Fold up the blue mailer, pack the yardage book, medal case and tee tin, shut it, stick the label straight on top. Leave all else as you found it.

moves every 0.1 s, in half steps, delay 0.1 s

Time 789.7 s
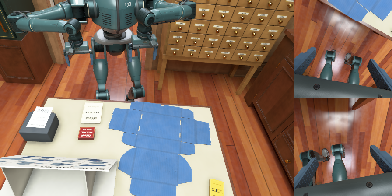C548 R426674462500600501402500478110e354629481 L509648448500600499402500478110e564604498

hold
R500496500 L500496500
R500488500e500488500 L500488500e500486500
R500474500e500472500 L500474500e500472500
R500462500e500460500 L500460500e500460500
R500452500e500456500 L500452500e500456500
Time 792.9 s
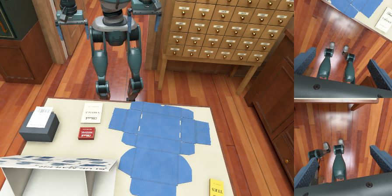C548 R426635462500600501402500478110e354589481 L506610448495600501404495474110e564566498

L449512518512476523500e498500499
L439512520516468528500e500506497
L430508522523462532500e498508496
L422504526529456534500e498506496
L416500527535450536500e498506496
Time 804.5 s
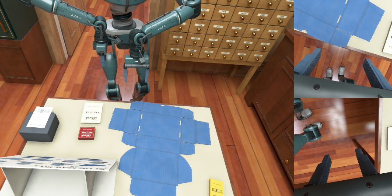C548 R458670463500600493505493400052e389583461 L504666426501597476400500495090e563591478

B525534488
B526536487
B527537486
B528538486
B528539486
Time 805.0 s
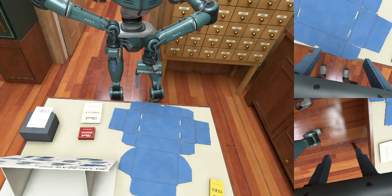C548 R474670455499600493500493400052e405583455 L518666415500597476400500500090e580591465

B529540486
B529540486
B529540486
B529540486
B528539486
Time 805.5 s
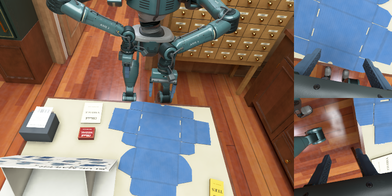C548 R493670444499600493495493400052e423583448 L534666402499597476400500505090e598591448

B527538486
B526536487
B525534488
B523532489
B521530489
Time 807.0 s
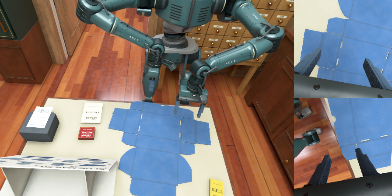C548 R522670423498600493486493401052e455583433 L560666377497597476401500514090e629591416

hold
hold
R504518498 L488516495
R508538494497500500500 L475536492
R512566489494500501500 L458560488497502500500
R516584487493502499500 L447578485
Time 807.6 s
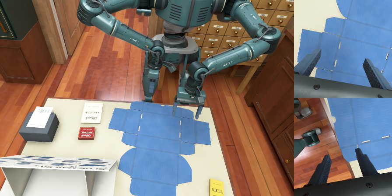C548 R523674423498600492486492401052e457586431 L557669377497597476401500514090e626594416

R515594489 L446592487
R512590489496500499500e531556484 L453596487e430560515
R506576492e526544490 L468586492497502500500e443552515
R504560495 L483572496e462544515
R500542500 L496558499e480536515
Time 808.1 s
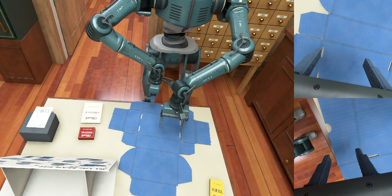C548 R526696420498599488486488402052e465600427 L546691373497597475401500515090e609608419

R500528500 L498546499e484530513
R500520500 L500532500e490520510
R498516499e496520507 L500522500e492512506
R498510499 L501518498
L500520500
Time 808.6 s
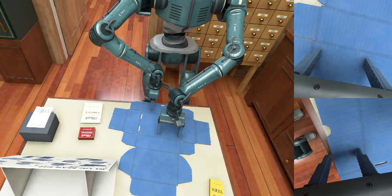C548 R526703420499599488486488402052e466605427 L545702373496597474401500515090e605615421

L500522500
hold
hold
R497508487 L505524507
R496504476 L508526509500502500500
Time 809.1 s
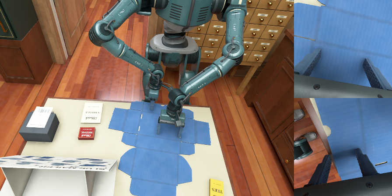C548 R526703420499599488486488402052e465605428 L545702373496596474401500515090e604615422

R496492473 L508526512
R495480475 L508526512504502498500
R497470479
R498468477
R498470475
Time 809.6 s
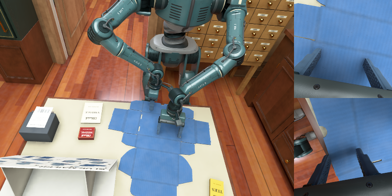C548 R525700417498599490486490402054e465603428 L545702373495596472401500516090e606615421

R499474476
R500490503
R503498518
R502504525
R504506524
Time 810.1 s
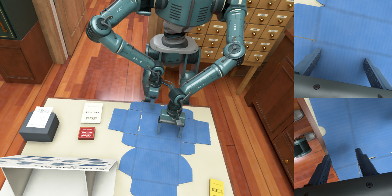C548 R525696417498599488486488402052e463600428 L545702373495596472401500516090e606615421

R503514515
R502520510
R502522504
R502522501
R500526497
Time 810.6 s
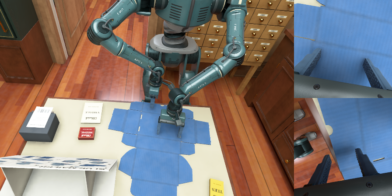C548 R526700420498599488486488402052e464604428 L545702373495596472401500516090e606615421

R498526493
R497516485e508504496
R498504477e505490494
R496498476492502501500
R498492480485502503500
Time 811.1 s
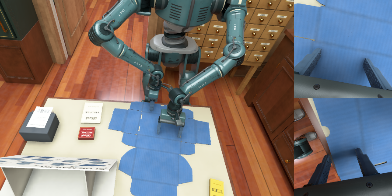C548 R526703418499599489486488402053e465605428 L545702373495596472401500516090e606615421

R497484487475500505500
R499478486466500506500
R498474483462502505500
R498472480459502505500
R498472475459500505500e501522506
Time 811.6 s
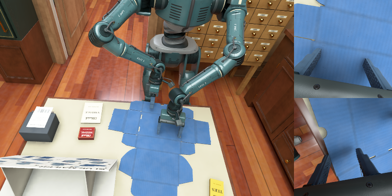C548 R525699417495594466487465407054e465607428 L545702373495596472401500516090e606615421

R498476480465500505500e495530512
R496474473475500502500
R495474465483500502494
R496472458494500501500
R493472458503500500487
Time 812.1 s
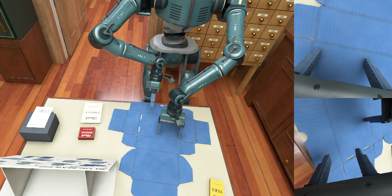C548 R524692410492582444488443418048e464610430 L545702373495596472401500516090e606615421

R493480458
R494494464503500500491
R495504465
R495510462502500501488
R495520462
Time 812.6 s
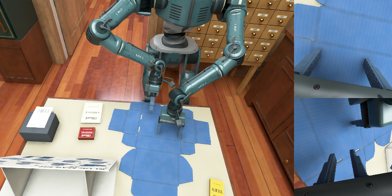C548 R523689400492584446488445417026e462605429 L545702373495596472401500516090e606615421

R495532462500500500491
R495540468
R496542473e514516496
R500538482e515514494
R499532489
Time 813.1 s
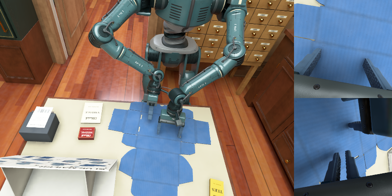C548 R522697392492584446488445417012e465608429 L545702373495596472401500516090e606615421

R499520494
hold
hold
hold
R507490511507500498503 L507530511504502498500
R514478524514498499510 L505534512505504497500
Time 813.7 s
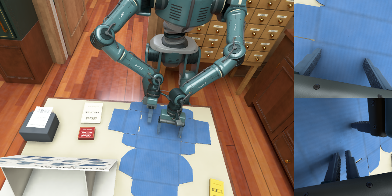C548 R522700391492584446488445417012e466610428 L545702373495596472401500516090e606615421

R516474537520498498500 L504538514504504495500
R516484544521498497512 L506542515
R512492546521498497500
R507500545520498498517
R506502543520500498500e498490499
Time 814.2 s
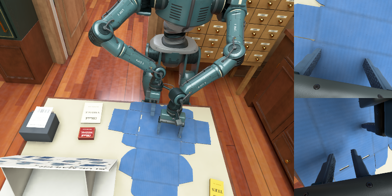C548 R525695401495591459488459410034e465605428 L545702373495596472401500516090e606615421

R507504545521500497509
R508506553524500496500
R506510559528500497500
R505514548525500498500
R506522531518500497500
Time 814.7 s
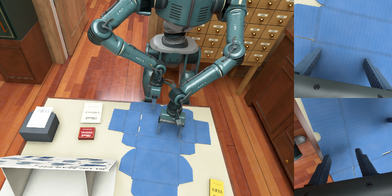C548 R527696415497597478488478403052e464604428 L545702373495596472401500516090e606615421

R503528513511500499500
R500532500508500499500
R498528493
R499520494
R499512492
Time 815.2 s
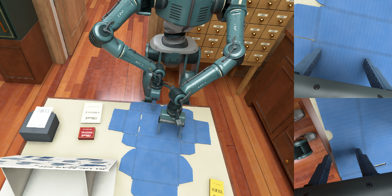C548 R528702419498599488487488402052e465608429 L545702373495596472401500516090e606615421

R498506483
R496506476
R496504473
R495504475
R497506482
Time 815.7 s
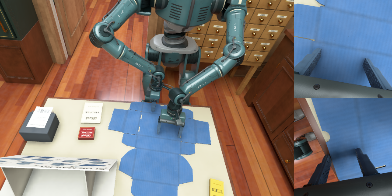C548 R527703417499599490487490401053e465608428 L545702373495596471401500516090e606615421

hold
hold
R497494479e501488496
R496480476
R496468473
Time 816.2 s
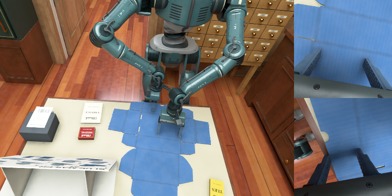C548 R527702417499600491487491401055e466607428 L545702373495596471401500516090e606615421

R496462471
R495464465
R494468464
R495482468
hold
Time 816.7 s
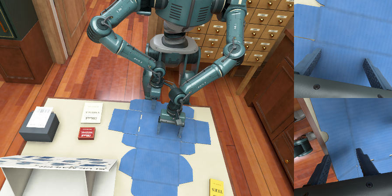C548 R527694414499600491487491401055e464602428 L545702373495596471401500516090e606615421

R497502479
hold
R497502482
R498504499
R502508517
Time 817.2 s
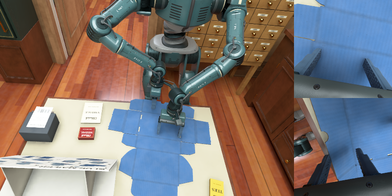C548 R527693414499600490487490401054e463601428 L545702373495596471401500516090e606615421

R503518528490500502500
R503526528486500501500
R496532517483500502500
R491532505482500503500
R487526494485500503500
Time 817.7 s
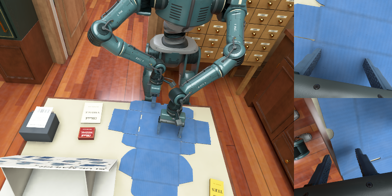C548 R527699420497598479487479403052e464606429 L545702373495596472401500516090e606615421

R489516485490500500500e500506503
R491508480493500499500
R495498475494500501500
R497488479487500503500
R497478482479500503500
